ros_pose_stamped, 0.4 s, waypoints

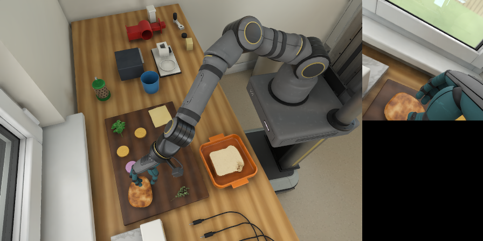R 625 246 111, 4 29 -96, 99 -13 0, 24, tips 13 21 104, 18 57 105, 3 58 105. Base. Camera 560 474 800, -10 -52 -85, -98 19 0
pose: {position: {x: 0.6246, y: 0.2456, z: 0.1111}, orientation: {x: -0.742, y: -0.654, z: -0.112, w: 0.098}}
gripper: {position: 0.0242}
thumb: {thumb_x: 0.0126, thumb_y: 0.0207, thumb_z: 0.1041}
index: {index_x: 0.0178, index_y: 0.0572, index_z: 0.1053}
middle: {middle_x: 0.0033, middle_y: 0.0579, middle_z: 0.1053}
base: {forward: 0.0000, left: 0.0000, turn_left: 0.000}

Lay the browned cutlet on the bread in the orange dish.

gripper: {position: 0.0254}
thumb: {thumb_x: 0.0125, thumb_y: 0.0206, thumb_z: 0.1041}
index: {index_x: 0.0179, index_y: 0.0582, index_z: 0.1054}
middle: {middle_x: 0.0033, middle_y: 0.0571, middle_z: 0.1061}
base: {forward: 0.0281, left: -0.0801, turn_left: 0.093}
